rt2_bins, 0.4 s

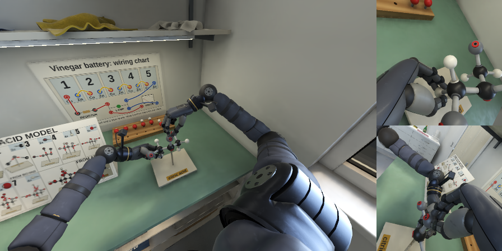R 456 -268 231, 4 38 -92, 46 82 36, 4, tips 15 37 125, 24 56 125, 7 56 125, -10 40 66, -22 39 59. L 496 -217 91, -71 -60 -38, -71 60 38, 10, tips 14 -36 123, 24 -58 125, 5 -65 125, -10 -43 56, -22 -42 51. Base. Head -42 38. Camera 114 -58 583, 58 -52 -62, -67 -74 0

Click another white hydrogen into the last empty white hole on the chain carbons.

0 128 128 128 128 128 128 243 128 128 127 128 128 128 128 128 128 128 128 128 128 128 128 128 128 129 128 128 128 255 129 126 126 127 128 128 128 131 126 128 128 128 128 128 128 128 128 128 128 128
